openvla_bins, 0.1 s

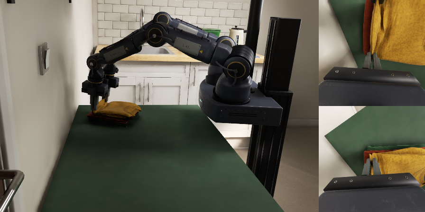R -280 -35 1551, -16 95 27, 97 21 -15, 6. L -309 6 1424, -13 91 40, 97 21 -15, 5. Base. Camera 551, 4 -95 -32

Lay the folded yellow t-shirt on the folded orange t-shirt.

127 129 128 129 129 130 12 126 128 128 128 128 128 0 128 128 128
